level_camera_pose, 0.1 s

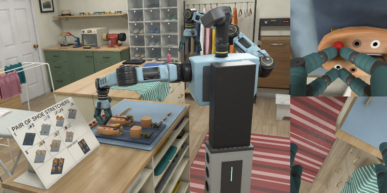R 274 309 1903, -1 100 1, -100 -1 -9, 112, tips 19 -66 131, 19 66 131, -19 66 131, -19 -66 131. L -273 643 1549, -6 99 -11, 92 1 -39, 2, tips 18 9 129, 19 -10 129, -19 -6 129, -19 6 130. Base. Camera 1605, -2 31 95, 100 5 0
R569577726499600501400499491112t500500500i500500500m500500500r500500500 L432661637494599489592501461002t500500500i500500500m500500500r500500500 B500500500

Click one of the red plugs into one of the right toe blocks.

R568577726499600501400499491112 L431661637494599487592501461000t500497500i500507498m500505497r500495498
